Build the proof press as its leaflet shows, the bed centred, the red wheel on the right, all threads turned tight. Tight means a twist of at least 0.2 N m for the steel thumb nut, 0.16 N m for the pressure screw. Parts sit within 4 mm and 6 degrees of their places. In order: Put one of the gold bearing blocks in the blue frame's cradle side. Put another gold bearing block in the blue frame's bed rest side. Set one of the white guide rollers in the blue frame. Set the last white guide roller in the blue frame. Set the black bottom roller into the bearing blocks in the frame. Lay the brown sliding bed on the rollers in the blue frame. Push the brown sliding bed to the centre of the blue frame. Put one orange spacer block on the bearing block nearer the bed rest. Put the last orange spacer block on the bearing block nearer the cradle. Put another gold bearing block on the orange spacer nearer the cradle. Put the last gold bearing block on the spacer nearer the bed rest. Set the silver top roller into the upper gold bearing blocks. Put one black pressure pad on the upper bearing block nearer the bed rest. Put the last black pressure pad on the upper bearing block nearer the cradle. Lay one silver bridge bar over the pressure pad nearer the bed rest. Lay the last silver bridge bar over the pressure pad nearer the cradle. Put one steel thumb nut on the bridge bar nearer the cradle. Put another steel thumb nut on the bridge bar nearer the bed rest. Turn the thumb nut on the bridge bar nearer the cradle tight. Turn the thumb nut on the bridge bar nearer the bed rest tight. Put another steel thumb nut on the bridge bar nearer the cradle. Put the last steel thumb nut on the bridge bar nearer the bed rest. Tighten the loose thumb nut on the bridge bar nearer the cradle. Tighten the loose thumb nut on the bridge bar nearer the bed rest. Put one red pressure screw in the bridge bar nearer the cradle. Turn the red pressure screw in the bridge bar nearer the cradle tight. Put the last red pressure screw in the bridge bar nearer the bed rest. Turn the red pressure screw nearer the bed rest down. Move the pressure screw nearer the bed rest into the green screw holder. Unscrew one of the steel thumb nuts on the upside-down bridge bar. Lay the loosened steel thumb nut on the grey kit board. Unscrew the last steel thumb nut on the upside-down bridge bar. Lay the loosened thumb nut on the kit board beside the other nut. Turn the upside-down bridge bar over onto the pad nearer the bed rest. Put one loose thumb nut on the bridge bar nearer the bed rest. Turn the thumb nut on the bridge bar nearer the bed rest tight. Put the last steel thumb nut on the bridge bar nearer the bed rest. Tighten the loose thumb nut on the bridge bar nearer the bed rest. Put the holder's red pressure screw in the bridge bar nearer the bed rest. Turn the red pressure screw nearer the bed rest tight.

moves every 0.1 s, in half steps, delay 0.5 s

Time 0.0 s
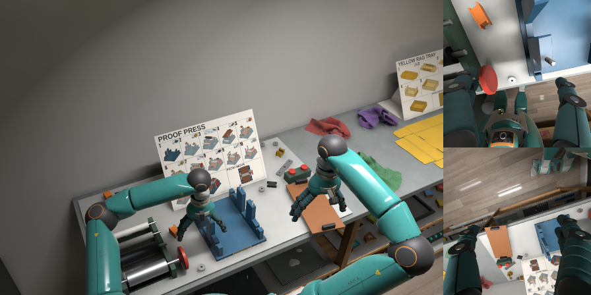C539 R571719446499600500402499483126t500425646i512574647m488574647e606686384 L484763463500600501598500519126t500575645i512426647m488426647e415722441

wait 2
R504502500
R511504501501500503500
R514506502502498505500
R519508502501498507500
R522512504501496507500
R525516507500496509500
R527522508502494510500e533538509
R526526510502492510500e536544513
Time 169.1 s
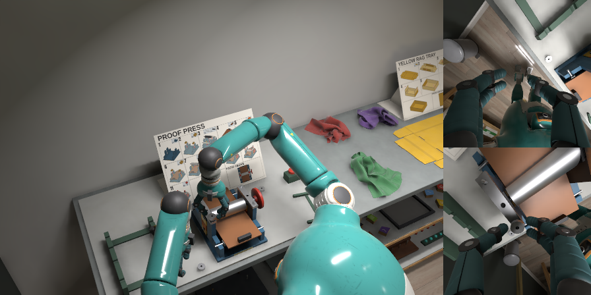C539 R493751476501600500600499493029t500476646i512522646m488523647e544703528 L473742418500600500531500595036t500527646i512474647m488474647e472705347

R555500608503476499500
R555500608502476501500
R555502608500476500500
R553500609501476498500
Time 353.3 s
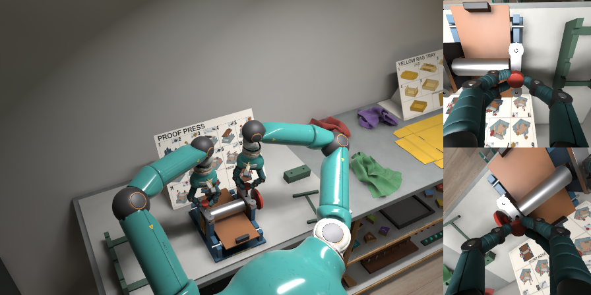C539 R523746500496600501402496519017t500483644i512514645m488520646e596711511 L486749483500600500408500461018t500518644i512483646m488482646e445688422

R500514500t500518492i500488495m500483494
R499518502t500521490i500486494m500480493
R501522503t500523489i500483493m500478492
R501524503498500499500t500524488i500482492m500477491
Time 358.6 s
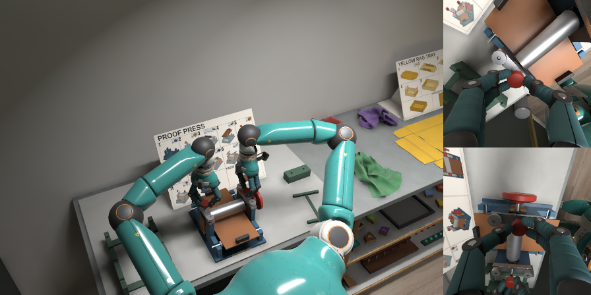C539 R523751501501600500546500411017t500485643i512515645m488521647e597697504 L487749483500600501591500458018t500517644i512482646m488482646e436709431

R499504502499606502500t500499500i500501500m500501500 L500506500498606499500t500501500i500499500m500499500
R499504502499566502500t500498500i500502500m500502500 L500506500498566499500t500502500i500498500m500498500
R501504503500514500500t500497500i500503500m500503500 L500506500500516500500t500503500i500497500m500497500
R501502503500454500500t500496500i500504500m500504500 L503502499500456500500t500503500i500496500m500496500e501486494
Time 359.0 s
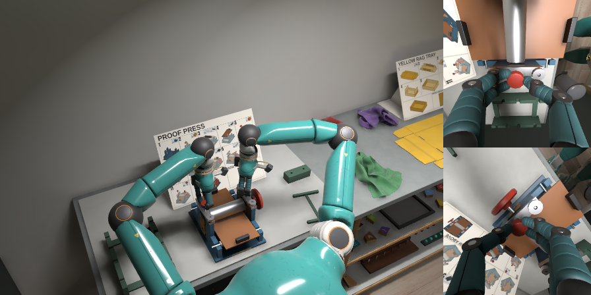C539 R523751501501600500462500407017t500485643i512515645m488521647e598696503 L487749483500600500528500404018t500517644i512482646m488482646e436710431

R499498502500406500500t500490501i500510500m500506499e497508505 L503500499500406500500t500508500i500492500m500492500
R497498501500386500500m500503499 L502498501499386502500
R497500501501382498500i500507501 L502498501500384500500m500496500
R497500501501382498500t500497501 L502502501500382500500t500502500
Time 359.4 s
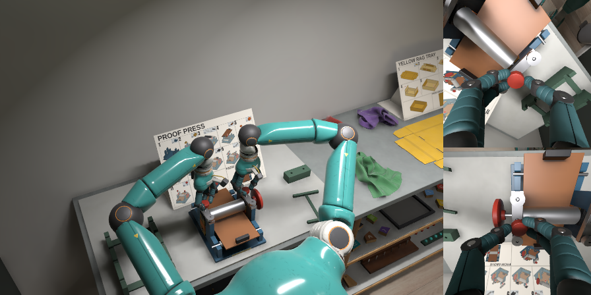C539 R523751501500600499411500454021t500482644i512517646m488523647e598696503 L486749483500600499459500409023t500520645i512481646m488480646e436712432

R497500501500382500500e497510507 L502500501500382500500e505474489
R498500499500382500500 L502500501500382500500t500501500
R498500499500384500500 L502498501500382500500t500501500
R498502499501384498500 L499502502500382500500t500500501e508474488
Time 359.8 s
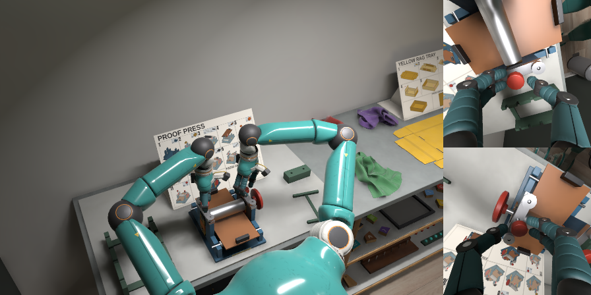C539 R523751501500600499450499413035t500474644i512525646m488528647e598698504 L487749483500600500515500401036t500527645i512474646m488473646e437708431

R498500499501382498500e496508505 L498500504500382500500
R499500497500382500500 L499498502500382500500
R499498497500382500500 L499498502500384500500
R501502498501382498500 L499502502500384500500
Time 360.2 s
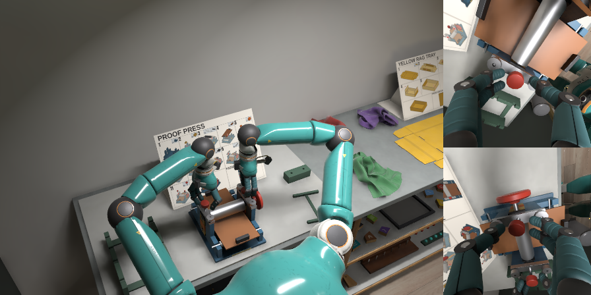C539 R523751501500600500537500407040t500471645i512528647m488528646e597701506 L487749483501600500587500450040t500529645i512472646m488472646e437703429

R501500498501382498500e497512505 L498502504500382500500e517470488
R501500498501382498500 L497500501499382502500
R501498498500384500500 L498498499499382502500
R501500498498384499500e501514507 L497500501500382500500
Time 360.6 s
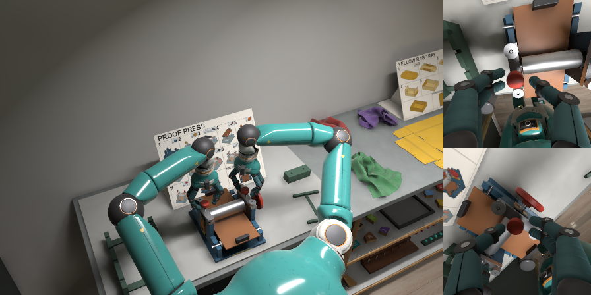C539 R522751501500600500596500470040t500471645i512528647m488528646e596704508 L487749483500600501593499537040t500529646i512472646m488472646e439698426

R503502499501382498500 L497500501500382500500
R503502499501382498500 L498500499500384500500
R502502501501382498500e497514505 L498500499500384500500e525470485
R502500501501382498500 L498500499499382502500
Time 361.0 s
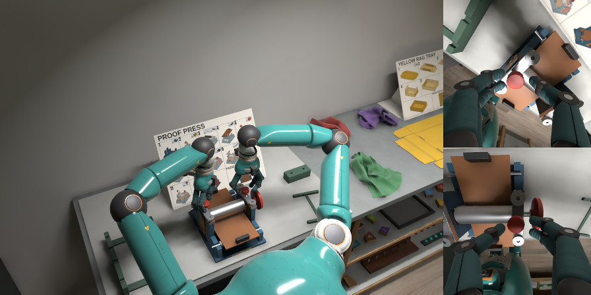C539 R522751500500600501583500556040t500471645i512528647m488528646e595707510 L487750484500600501530500595040t500529646i512472646m488472646e443692424

R502498501501384498500 L499500497499382502500
R502502501499384497500e497518507 L499502497500384500500
R501502503499382497500t500504500i500496500m500496500 L499502497500384500500t500495500i500503500m500504500
R501502503500384500500t500511500i500488500m500488500e497514505 L499500497500384500500t500488500i500511500m500511500e517484492
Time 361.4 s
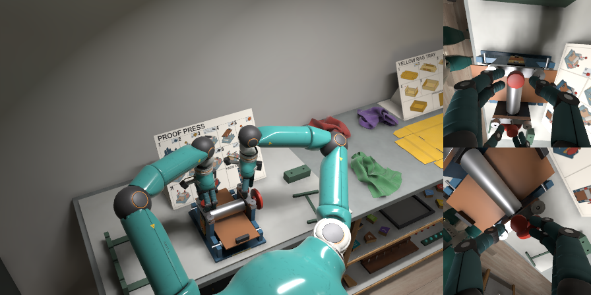C539 R523751500500600500497500600040t500471645i512528647m488528646e594712512 L486750484500600500435500576040t500529646i512472646m488472646e448684421

R501500503500392500500t500511500i500488500 L501500498502392501500i500511500m500511500
R500500500501430498500t500503499i500497499m500498499 L501500498500432500500t500494500i500509500m500506500
Rt500511496i500491497m500492497 L500500500500474500500i500499500m500501500
R500500500500496500500t500521490i500483493m500485494 Lt500489496i500505498m500507498
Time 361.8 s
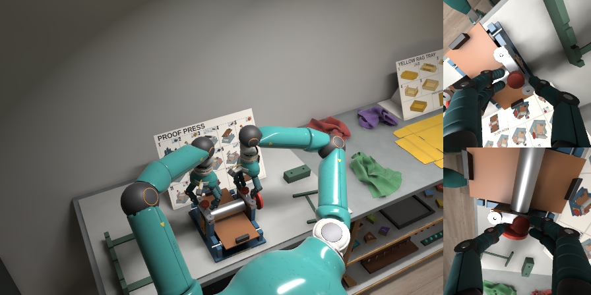C539 R523751500500600500427500569040t500471645i512528647m488528646e594714513 L486750483500600499400500508040t500529646i512472646m488472646e452680419

Rt500527487i500478491m500479492 Lt500480491i500512495m500514495
Ri500478491 Lt500480491i500515495m500515495
Ri500477491 Li500515495m500516494
R500500500500506500500t500520491i500481493m500485495 L500500500500506500500t500481492i500515495
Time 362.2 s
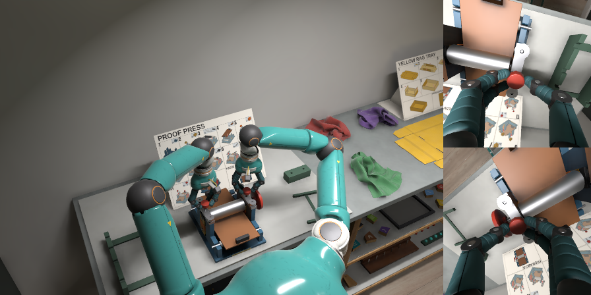C539 R523751500500600500400500502023t500479646i512520647m488519646e593718514 L486750483500600499420500440023t500520646i512480647m488480647e456677417

R500500500500546500500t500517493i500484494m500488496 L502500501500546500500e459534516
R498500499500592500500 L502500501498592499500t500480491i500515495e424574535
R498502499499612502500t500519492i500483494m500486495 L501500503498614499500e433576535
R499500497499616502500t500521491i500481493m500484494 L501500503500618500500
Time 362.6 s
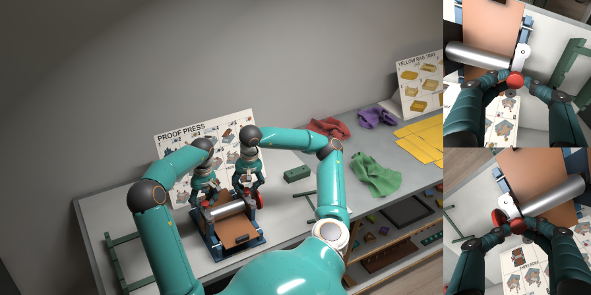C539 R523751500500600500400500500018t500482644i512519646m488517645e593718514 L486750483500600499422500438020t500518645i512481646m488481646e456676417

R502500496499618502500t500524489i500479492m500482493e506480492 L504500502500618500500
R499500497499618502500t500525488i500478491 L504500502501618498500
R498500499499618502500t500524488 L504500502501618498500
R497500501499618502500e503482493 L504500500500618500500
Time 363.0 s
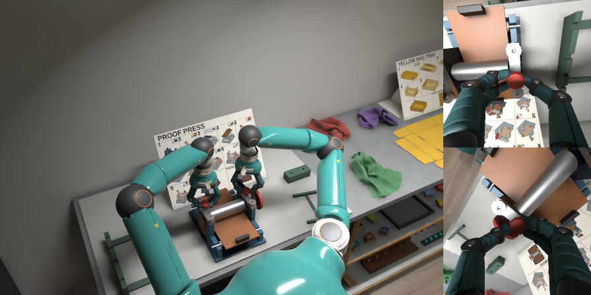C539 R523752500500600500411500545019t500482644i512519646m488517645e593716513 L486750483500600499402500479020t500518645i512481646m488481646e448684420

R498500499500616500500t500523489 L504500500500616500500
R498500499500616500500 L504500500500616500500e493520510
R497500501501616503500 L503500499500616500500e497514507
R497500501501614503500 L504500497500614500500
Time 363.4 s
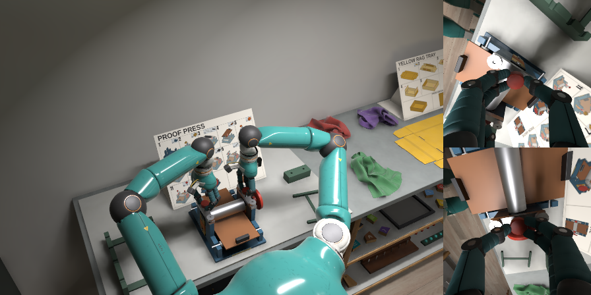C539 R523752500500600500479500598018t500483644i512519646m488517645e594712512 L486750484499600500423499564020t500518645i512481646m488481646e442693425

R497500501499614502500e503484493 L504500497500614500500
R497500501499616502500 L504500497498616499500
R499500502499616502500 L504500497498618499500
R499500502499618502500e504486491 L502500496501618498500e492520507
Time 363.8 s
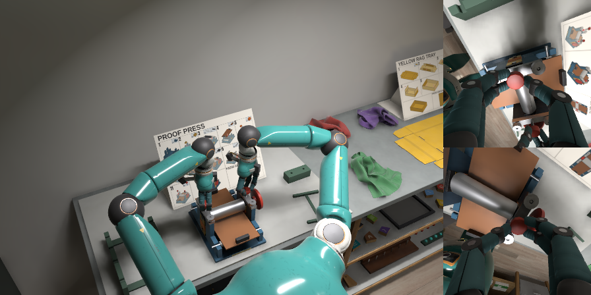C539 R522752500500600500563500578018t500483644i512519646m488517645e595709511 L486750484499600501500499600020t500518645i512481646m488481646e439699427

R501500503500618500500 L502500496501618498500
R502500501502618501500 L502500496500618500500
R501502503501618503500e507484490 L501500498500618500500
R502502501499616502500 L501500498500618500500
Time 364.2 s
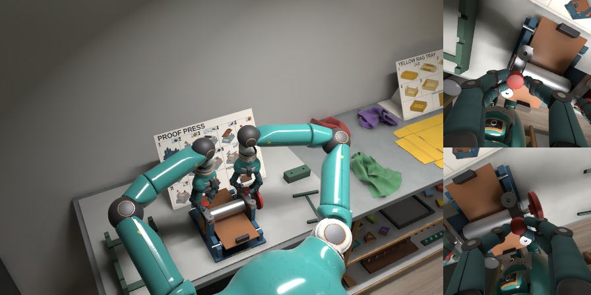C539 R522752501500600500600500502018t500483644i512519646m488517645e595706509 L487750484500600501577500564020t500518645i512481646m488481646e438704429

R502500501499616502500 L501500498500618500500e498520508
R502502501500618500500 L498500499498618499500
R504502500500618500500e504484491 L500500500498618499500e503500499
R503502499500618500500t500519491i500482493m500485494 L500500500501618498500t500483493i500513496m500513496
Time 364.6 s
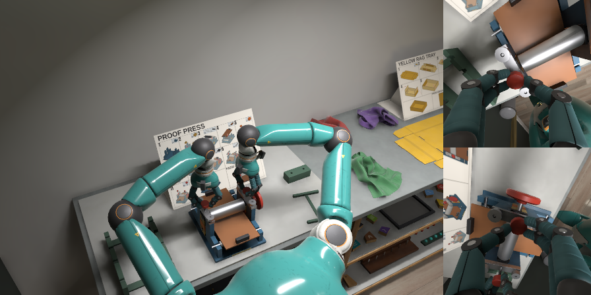C539 R522752501500600500564500423018t500483644i512519646m488517645e596703507 L487750483500600501598500479020t500518645i512481646m488481646e436709431

R503502499501618503500t500508497i500492498m500493498 L500500500501618498500t500493497i500506498m500506498e497508501
R503502499501614503500t500499500i500501500m500501500 L500500500500614500500t500501500i500499500m500499500
R503502499500578500500t500498500i500502500m500502500 L502500501500578500500t500502500i500498500m500498500
R501502498498528499500t500498500i500503500m500503500 L502500501500528500500t500503500i500497500m500497500
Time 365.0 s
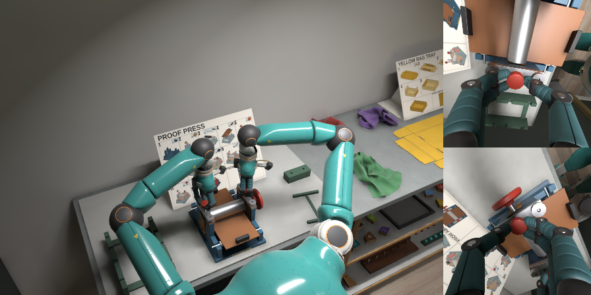C539 R523752501500600500480500402018t500482644i512519646m488517645e597700506 L487750483500600500545499411020t500518645i512481646m488481646e436714433

R500500500500464500500t500497500i500504500m500504500e498498499 L500500500499466502500t500503500i500496500m500497500e503470488
R499498502500412500500t500493500i500507500m500508500 L500498500499412502500t500509500i500493500m500492500
R499498502501388498500t500493501m500508501 L503496499500388500500t500508500m500494500e502468486
R497500501501384498500i500504500 L502500501500382500500t500505500m500496500
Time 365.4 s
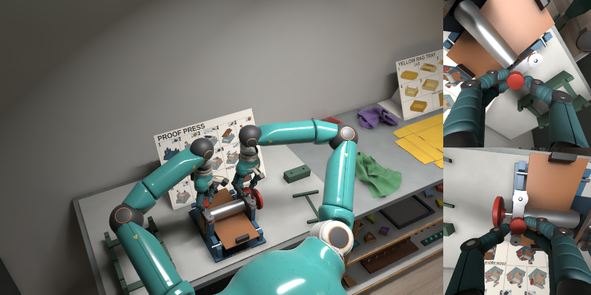C539 R523752501500600500413500450021t500480644i512520646m488518646e598697503 L486750483500600500463500407023t500520645i512480646m488480646e436715433

R497500501500382500500t500497501e494512508 L501500503500382500500
R497500501500382500500 L502500501500382500500
R497500501501382498500 L502500501500382500500
R498500499501382498500 L501500503500382500500e506472487
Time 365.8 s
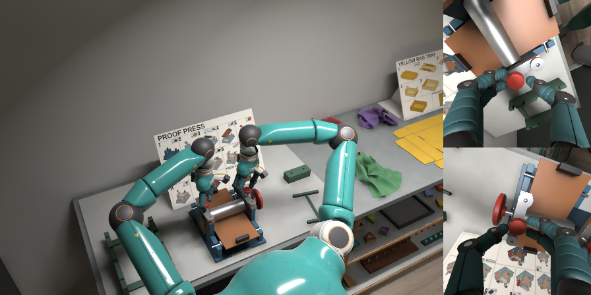C539 R523751501500600500437500422032t500475645i512526646m488524646e598697504 L487750483500600499499499400034t500526646i512475646m488474647e436711432

R498500499501382498500 L499500502500382500500
R501500498501382498500e497510505 L499498502500384500500
R499502497499386497500 L499500502500386500500
R499500497500388500500 L499500502499386502500
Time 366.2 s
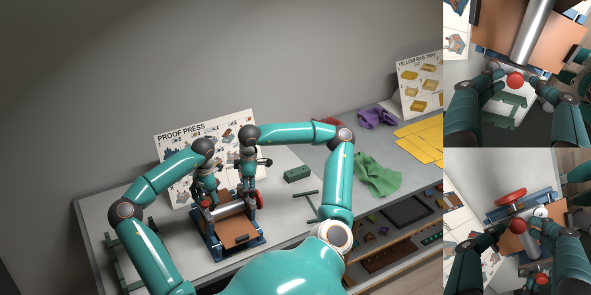C539 R523752501500600500532500405039t500472646i512528646m488528647e597701506 L487750483501600500584499446040t500529646i512472646m488472647e437705429

R498500499500386500500e499512506 L499500502499386502500
R501500498501384498500 L499500502500384500500
R501500498501382498500 L497500501502382501500
R501500498501382498500e497512505 L497500501499382502500
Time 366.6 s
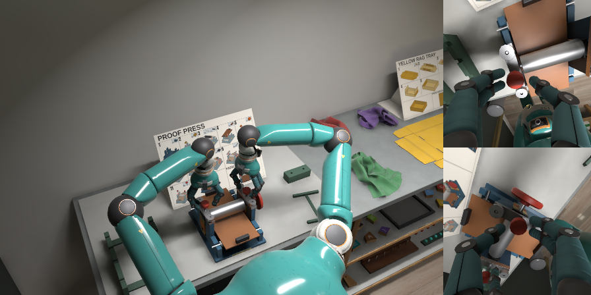C539 R522751501500600500590500456039t500471646i512528646m488528647e596704508 L487750483501600500598499521040t500529646i512472646m488472647e438700427

R501500498499382497500 L497500501499384502500
R503500499498382499500 L498500499500384500500
R503500499500384500500e499516506 L498500499500382500500
R503500499501384498500 L498500499500382500500
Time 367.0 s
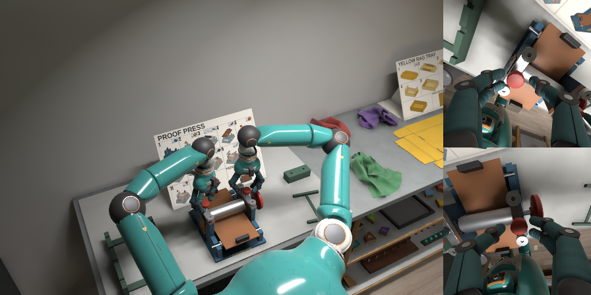C539 R522752500500600500591500540039t500471646i512528646m488528647e595706509 L487750484500600501546499589040t500529646i512472646m488472647e441695425

R502500501501382498500e497514505 L498500499500382500500e525468485
R502500501501382498500 L498500499499382502500
R504500502500382500500 L499500497499382502500
R503502504499382497500t500502500i500499500m500499500e497518507 L499502497502384501500t500498500i500501500m500502500
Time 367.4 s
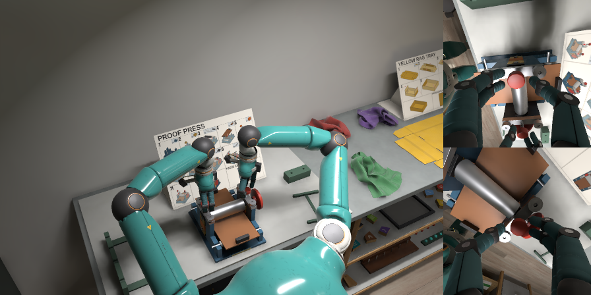C539 R523752500500600500525500597039t500471646i512528646m488528647e594710511 L486750484499600500460500592040t500529646i512472646m488472647e444690423

R501502503501384498500t500510500i500490500m500490500 L499502497502384501500t500490500i500510500m500510500
R500502500501384498500t500512500i500488500m500488500e496512505 L501500498500384500500t500488500i500512500m500512500
R500502500501418498500t500502500i500495500m500496500 L501500498500418500500t500498500i500504500m500504500
R499500502500466500500t500509497i500493498m500493498 L500498500500466500500t500492497i500505498m500506498
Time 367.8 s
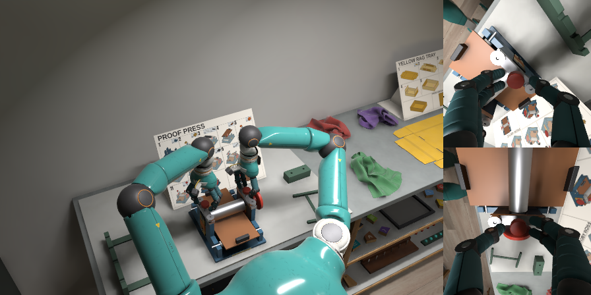C539 R523751500500600500440500580039t500471646i512528646m488528647e594713512 L486750483499600499403499526040t500529646i512472646m488472647e449684421

Rt500520491i500487495m500486494 Lt500483493i500511496m500512495
Rt500528486i500481492m500480492 Lt500475488i500518493m500519492
R500500500500502500500t500525488 L500500500500502500500t500474487i500520492m500521492
R501500498500536500500i500480492m500479492 L502500501500536500500e470524512
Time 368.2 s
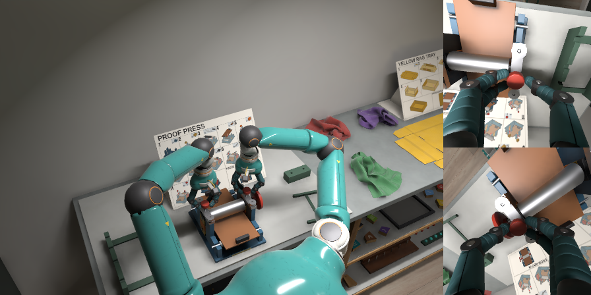C539 R523752500500600500400500508023t500480646i512520647m488520647e593717514 L486750483500600499417500444023t500520646i512480647m488480647e455678418

R501500498500584500500 L502500501500584500500t500474487i500521491m500522491e436558527
R498500499499610502500 L501500503498612499500i500521492m500521492e431576534
R499500497499616502500 L501500503500618500500
R499498497499618502500 L502500501501618498500
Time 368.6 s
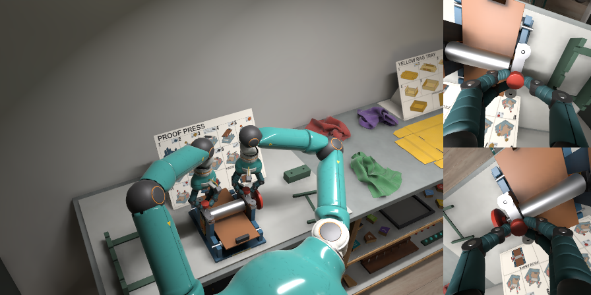C539 R523752501500600500400500500019t500483644i512519646m488519646e593718514 L486750483500600499421499438020t500518644i512481646m488481646e456677417

R499498497499618502500e503482493 L502500501500618500500
R498500499499618502500 L504500502500618500500t500475488i500520492m500520492
R498500499500618500500 L504500502500618500500
R497500501500616500500e503482493 L504500500500618500500
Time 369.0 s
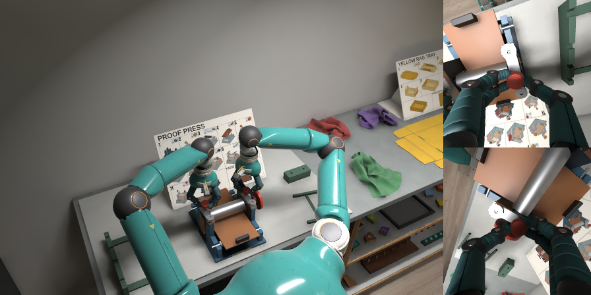C539 R523752500500600500420500560019t500483644i512518646m488519646e594715513 L486750483499600499400499497019t500518644i512481646m488482646e446687422

R497500501501616503500 L504500500500616500500
R498500499501616503500 L504500500500616500500e495514506
R500500500499614502500 L503500499500614500500
R499500502499614502500 L504500497500614500500t500476488i500519492
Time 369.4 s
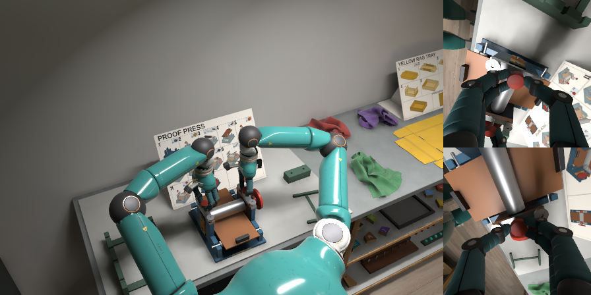C539 R523752500500600500497500600019t500483644i512518646m488519646e594712512 L486750484499600500435499576019t500518644i512482646m488482646e441695425

R498500504499616502500e502482492 L504498497500616500500e494520508
R499500502500618500500 L504498497500618500500
R500498500502618501500 L504498497501618498500
R499500502501616503500e504484491 L501498498499618497500
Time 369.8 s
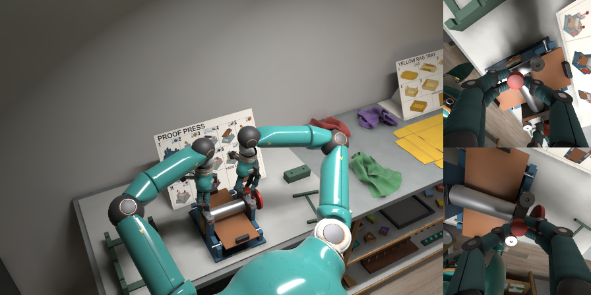C539 R522752500500600500575500566019t500483644i512518646m488519646e595709510 L487750484499600501518499598019t500518644i512482646m488482646e439700427

R501500503499616502500 L502498496500618500500e498516508
R502498501499618502500 L502498496500618500500
R502498501500618500500 L501498498500618500500
R502500501500618500500 L501498498501618498500
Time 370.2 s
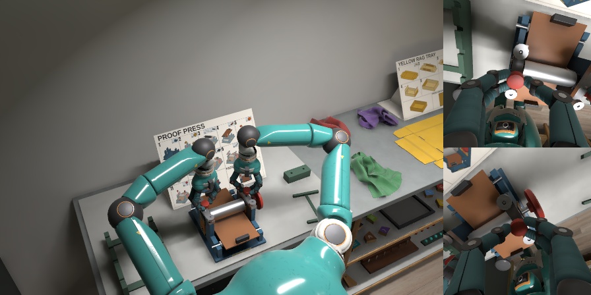C539 R522752501501600500599499483019t500483644i512518646m488519646e595705509 L487750484500600501587500549019t500518644i512481646m488482646e437705429

R503500499501618503500e507486490 L501498498501618498500
R503500499501618503500 L501498498500618500500e503502504
R503500499499616502500t500522490i500481492m500480492 L500498500500618500500t500477490i500519493m500519493e502490496
R503500499499616502500t500511496i500491497m500490497 L500498500500618500500t500489496i500509497m500509497
